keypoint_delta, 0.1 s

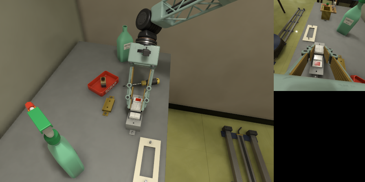R 27 533 416, -12 71 -70, -99 0 17, 42. Base. Camera 631, 4 74 67, 100 -5 0

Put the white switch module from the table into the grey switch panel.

R500511500490500502510500498 B500500500
